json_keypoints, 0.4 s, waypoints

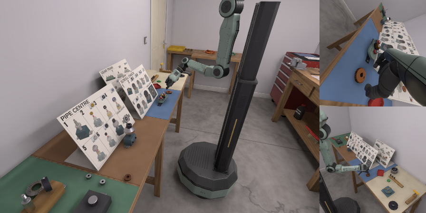R 469 -59 60, 48 -9 -87, 16 99 -1, 42, tips 19 14 142, 19 98 143, 8 52 89, -14 48 80. Base. Camera 95 1312 654, 28 -83 -49, -94 -33 3
{"arm": {"points": [411.8, -49.0, 165.2, 464.5, -89.8, 60.7, 474.5, -28.9, 60.2], "thumb": [19.4, 14.2, 142.4], "index": [19.3, 97.9, 142.9], "middle": [8.0, 52.2, 89.2], "ring": [-13.7, 48.4, 79.5]}, "base": [0.0, 0.0, 0.000]}

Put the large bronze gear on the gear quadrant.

{"arm": {"points": [411.3, -49.4, 115.9, 463.2, -92.7, 12.1, 474.8, -32.0, 11.0], "thumb": [19.4, 15.2, 140.9], "index": [19.3, 96.9, 141.4], "middle": [8.0, 52.5, 88.8], "ring": [-13.7, 48.4, 78.8]}, "base": [-0.1, 0.0, 0.000]}
